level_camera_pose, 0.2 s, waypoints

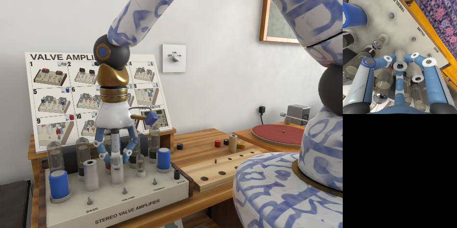R -128 240 476, -1 100 1, -74 0 -67, 21, tips 0 -17 145, 16 10 145, -17 9 145. Base. Camera 1151, 0 25 97, 100 -1 0
R468560369499600501426500433021t500500500i500500500m500500500 B500500500

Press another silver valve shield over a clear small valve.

R468559369499600500426500432020t500528482i464480471m536480471
